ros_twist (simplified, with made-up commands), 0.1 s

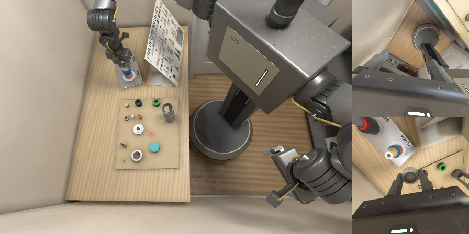R 415 -463 216, 0 1 -100, -63 78 0, 41. L 304 317 471, -11 0 -99, -23 -97 3, 110. Base. Camera 530 178 1045, -17 -29 -94, -79 62 -5

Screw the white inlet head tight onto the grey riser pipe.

right_twist: {linear: {x: -0.029, y: -0.247, z: -0.013}, angular: {x: -0.03, y: 0.01, z: 0.43}}
right_gripper: {position: 0.031}
left_twist: {linear: {x: 0.000, y: 0.000, z: 0.000}, angular: {x: 0.00, y: 0.00, z: 0.00}}
left_gripper: {position: 0.110}
cmd_vel: {linear: {x: 0.000, y: 0.000}, angular: {z: 0.00}}
